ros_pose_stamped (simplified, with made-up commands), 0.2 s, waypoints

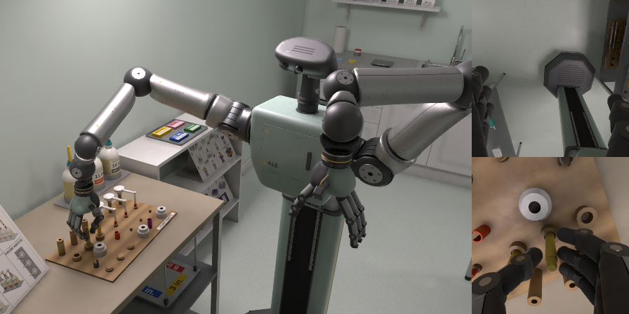R 477 -542 79, 4 -1 -100, 98 -18 4, 16, tips 0 -18 145, 23 16 147, 0 15 146, -23 16 147. L 425 233 420, 0 0 -100, 0 -100 0, 126, tips 0 76 145, 23 -74 147, 0 -74 147, -23 -74 147. Base. Camera 1174 481 940, -75 -49 -44, -56 82 5
right_pose: {position: {x: 0.4768, y: -0.5424, z: 0.0789}, orientation: {x: 0.769, y: 0.638, z: 0.014, w: 0.017}}
right_gripper: {position: 0.0156}
right_thumb: {thumb_x: 0.0000, thumb_y: -0.0180, thumb_z: 0.1448}
right_index: {index_x: 0.0230, index_y: 0.0164, index_z: 0.1465}
right_middle: {middle_x: 0.0000, middle_y: 0.0153, middle_z: 0.1462}
right_ring: {ring_x: -0.0230, ring_y: 0.0164, ring_z: 0.1465}
left_pose: {position: {x: 0.4253, y: 0.2330, z: 0.4203}, orientation: {x: -1.000, y: -0.001, z: 0.001, w: 0.000}}
left_gripper: {position: 0.1261}
left_thumb: {thumb_x: 0.0000, thumb_y: 0.0757, thumb_z: 0.1449}
left_index: {index_x: 0.0230, index_y: -0.0740, index_z: 0.1466}
left_middle: {middle_x: 0.0000, middle_y: -0.0740, middle_z: 0.1466}
left_ring: {ring_x: -0.0230, ring_y: -0.0740, ring_z: 0.1466}
base: {forward: 0.0000, left: 0.0000, turn_left: 0.000}

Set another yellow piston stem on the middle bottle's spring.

right_pose: {position: {x: 0.4771, y: -0.5424, z: 0.0785}, orientation: {x: 0.769, y: 0.638, z: 0.015, w: 0.018}}
right_gripper: {position: 0.0082}
right_thumb: {thumb_x: 0.0000, thumb_y: -0.0130, thumb_z: 0.1448}
right_index: {index_x: 0.0230, index_y: 0.0114, index_z: 0.1465}
right_middle: {middle_x: 0.0000, middle_y: 0.0117, middle_z: 0.1462}
right_ring: {ring_x: -0.0230, ring_y: 0.0114, ring_z: 0.1465}
left_pose: {position: {x: 0.4248, y: 0.2333, z: 0.4204}, orientation: {x: -1.000, y: -0.001, z: 0.001, w: 0.000}}
base: {forward: 0.0000, left: 0.0001, turn_left: 0.000}
